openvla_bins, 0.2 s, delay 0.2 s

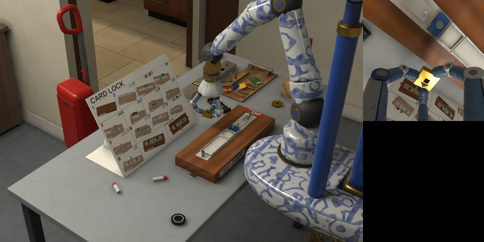R 106 -28 1901, 0 82 57, -48 50 -72, 32, tips 0 -17 132, 23 12 132, -25 13 132. Base. Camera 1151, 0 -83 -56

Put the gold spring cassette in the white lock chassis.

131 131 126 128 162 152 31 128 128 128 128 128 128 128 128 128 128 128 128
